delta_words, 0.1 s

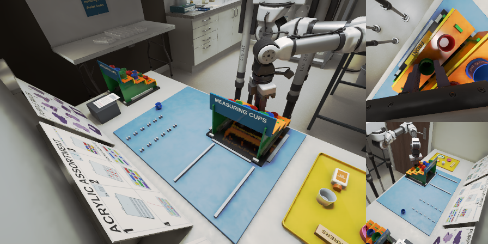R 263 451 577, 11 99 2, 13 0 -99, 29. Base. Camera 554, -6 66 75, 100 9 0

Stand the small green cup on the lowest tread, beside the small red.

R down 8 tipaway 0 close 5 B500500500
